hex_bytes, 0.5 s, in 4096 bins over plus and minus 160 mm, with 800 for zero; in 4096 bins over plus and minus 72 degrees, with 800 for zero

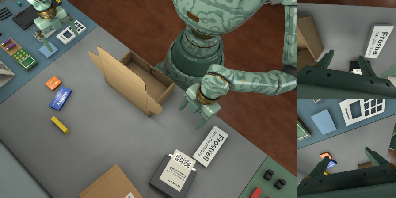R -334 832 632, 17 96 -23, 75 3 66, 110. L 151 829 309, -24 95 -18, 62 1 -79, 75. Base. Camera 935, 1 91 41, 100 -1 0

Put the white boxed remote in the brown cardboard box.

8CC6CD80179B82670E007800800800800800800506800800800
